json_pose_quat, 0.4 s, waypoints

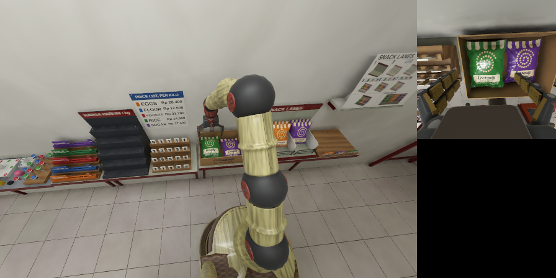R 642 111 1035, 0 0 -100, 0 -100 0, 132. Base. Head -6 53. Camera 54 186 1790, 60 -6 -80, -10 -100 0
{"arm": {"position": [0.642, 0.111, 1.035], "rotation": [0.001, 1.000, -0.001, 0.002], "gripper": 0.132}, "base": [0.000, 0.000, 0.000], "head": [-0.099, 0.921]}

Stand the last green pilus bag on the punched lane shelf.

{"arm": {"position": [0.651, 0.113, 0.970], "rotation": [-0.023, 0.996, -0.001, -0.088], "gripper": 0.131}}
